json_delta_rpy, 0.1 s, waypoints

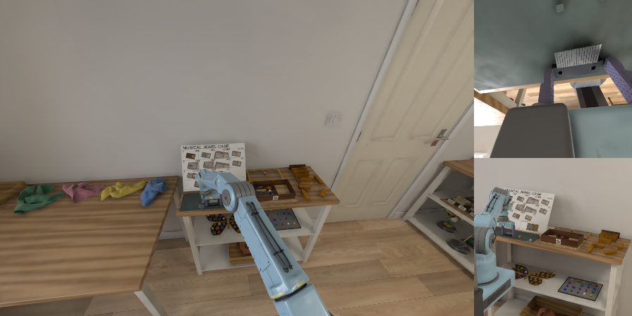R 699 283 818, 1 1 -100, 2 -100 -1, 71. Base. Camera 29 176 1535, 85 -8 -52, -10 -100 0

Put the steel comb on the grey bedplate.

{"arm": {"position": {"x": -0.1, "y": 0.6, "z": 0.3}, "rotation": {"roll": -0.5, "pitch": -0.6, "yaw": -0.5}}, "base": {"forward": 0.0, "left": 0.3, "turn_left": 0.0}}
